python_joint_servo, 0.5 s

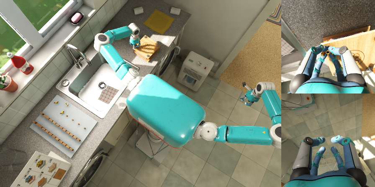R joints 115 85 -117 109 111 -72 96, 418 -383 230, 0 0 -100, 50 -86 0, 26, tips 0 -20 123, 20 0 123, 0 20 123, -20 0 123. L joints 41 94 -58 99 -86 70 46, 382 537 89, 2 1 -100, 87 49 2, 9, tips 0 10 122, 10 0 123, 0 -12 123, -11 0 123. Torso joints 556. Base. Camera -312 -104 1438, 26 24 -93, 61 -79 -3
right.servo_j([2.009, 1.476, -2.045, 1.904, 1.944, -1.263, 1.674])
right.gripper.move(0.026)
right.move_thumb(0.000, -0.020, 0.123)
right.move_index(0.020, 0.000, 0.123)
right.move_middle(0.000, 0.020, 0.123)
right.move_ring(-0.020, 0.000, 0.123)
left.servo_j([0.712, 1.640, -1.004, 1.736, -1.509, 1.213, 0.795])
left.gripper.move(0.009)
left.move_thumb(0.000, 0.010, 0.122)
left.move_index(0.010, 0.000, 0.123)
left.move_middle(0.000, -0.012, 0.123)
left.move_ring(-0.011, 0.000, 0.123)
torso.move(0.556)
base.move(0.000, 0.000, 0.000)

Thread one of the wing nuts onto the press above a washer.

right.servo_j([2.010, 1.475, -2.045, 1.905, 1.944, -1.264, 1.676])
right.gripper.move(0.027)
left.servo_j([0.689, 1.633, -0.982, 1.733, -1.517, 1.223, -0.151])
left.gripper.move(0.000)
left.move_thumb(0.000, -0.001, 0.116)
left.move_index(-0.012, -0.006, 0.109)
left.move_middle(-0.001, 0.013, 0.107)
left.move_ring(0.012, -0.005, 0.108)
